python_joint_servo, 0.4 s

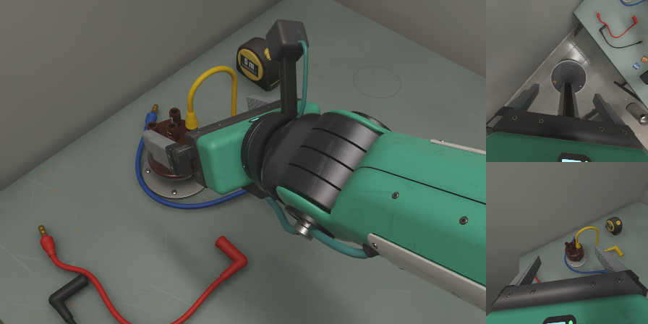R joints 77 53 -113 90 -129 -3 -143, 697 -249 1042, 63 59 -51, 63 -77 -11, 110. L joints 163 12 -137 136 -30 44 -117, 336 85 1323, 0 0 -100, 0 -100 0, 110. Torso joints 857. Camera 324 -331 1458, 62 8 -78, 13 -99 1
right.servo_j([1.351, 0.926, -1.973, 1.572, -2.260, -0.049, -2.501])
right.gripper.move(0.110)
left.servo_j([2.841, 0.211, -2.395, 2.367, -0.532, 0.760, -2.040])
left.gripper.move(0.110)
torso.move(0.857)

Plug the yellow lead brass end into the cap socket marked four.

right.servo_j([1.360, 0.896, -2.116, 1.498, -2.259, -0.368, -2.649])
left.servo_j([2.840, 0.210, -2.396, 2.368, -0.533, 0.758, -2.039])
